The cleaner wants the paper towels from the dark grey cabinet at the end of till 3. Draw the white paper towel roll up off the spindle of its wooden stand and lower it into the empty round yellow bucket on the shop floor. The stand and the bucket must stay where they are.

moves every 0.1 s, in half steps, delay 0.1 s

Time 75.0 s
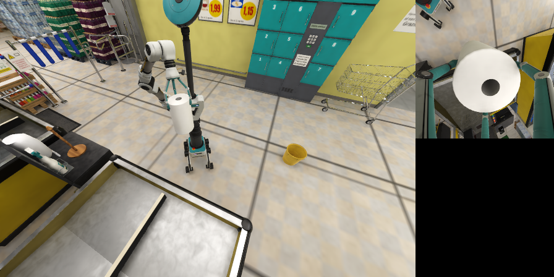C551 R459629428514591461532458415137t500423701i562538701m436539701e390625489

Rt498529502m559473495 B503564514
Rt498529502 B503562513
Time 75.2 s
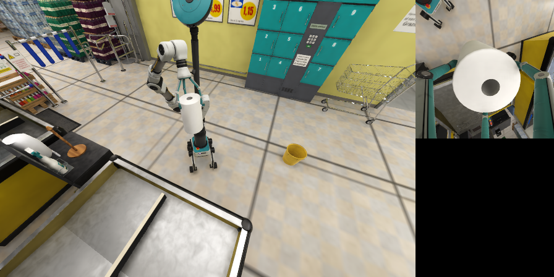C551 R479629429515591461534458416137t500423701i562538701m436539701e412625489

Rt498529502 B503558512
Rt498529502i448479496m560472494 B503555512
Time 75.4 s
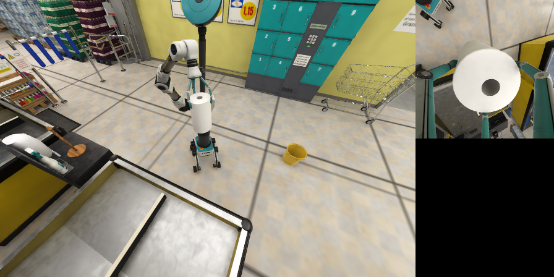C551 R490629431516591461535458416137t500423701i562538701m436539701e419625489

Rt498529502 B503551511
Rt498529502m559472495 B503548510
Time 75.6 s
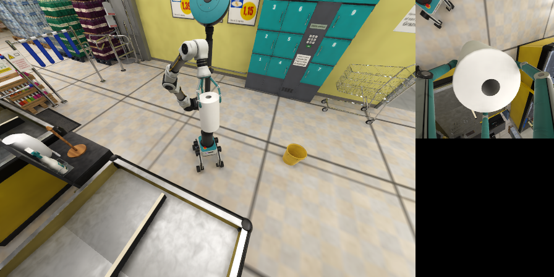C551 R503629433516591461537458417137t500423701i562538701m436539701e431625490

Rt498529502m559473495 B503544509
Rt498529502 B503540509
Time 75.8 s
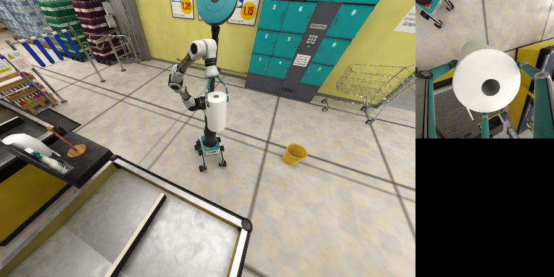C551 R517629434517591462538458418137t500423701i562538701m436539701e447625491

Rt498529502 B502536508
Rt498529502m559472495 B502532507
